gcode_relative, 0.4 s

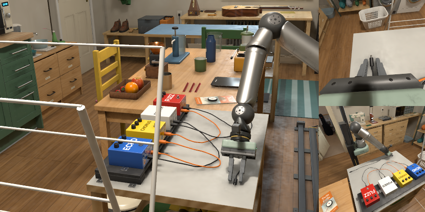R 347 -378 17, 67 0 -74, 0 -100 0, 23. Base. Camera 1487 -242 712, -88 -30 -36, -31 95 -4

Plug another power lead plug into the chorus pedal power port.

G91 G1 X-0.1 Y-0.2 Z-0.3 A0.0 B0.0 C0.0 S0.2
